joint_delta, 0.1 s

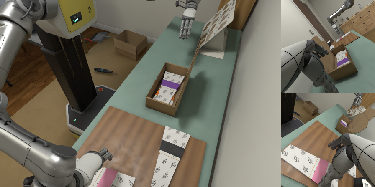R joints 33 70 -24 71 111 -94 -90, 555 -556 916, 0 0 -100, -3 100 0, 104, tips 8 -12 132, 25 114 134, 6 115 135, -11 115 130. L joints 29 59 -15 104 114 -67 -51, 595 261 1003, 8 -41 -91, -16 89 -42, 104, tips 9 11 133, 25 -111 135, 6 -113 134, -11 -114 131. Torso joints 752. Base. Camera 771 -633 1525, -29 58 -76, 90 44 0

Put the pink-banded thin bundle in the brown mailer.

R496490497492492506491500t500500500i500500500m500500500r500500500 L501500500500500500500500t500500500i500497499 B500500500
